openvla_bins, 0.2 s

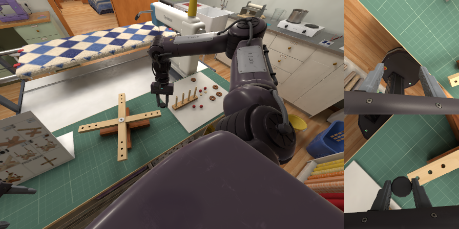R -52 -55 638, -4 81 59, -99 -9 6, 34. L -415 246 304, -1 59 81, 27 -78 57, 62. Base. Head -44 54. Camera 657, 0 -59 -81

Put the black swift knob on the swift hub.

128 128 128 128 128 128 0 128 128 128 128 128 128 145 132 138 126 128 128
